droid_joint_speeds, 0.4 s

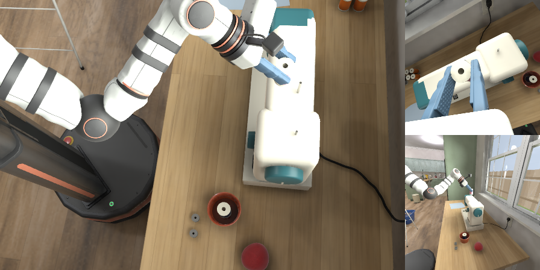R joints 21 42 100 6 -93 -128, 477 -501 376, 40 -59 -71, -83 -56 0, 31. Torso joints 902. Camera 220 -708 1000, 11 32 -94, 78 -61 -12

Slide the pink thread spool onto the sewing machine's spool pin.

[0.29, -0.13, -0.47, -0.12, 0.24, -0.21, 1.00, 0.000]
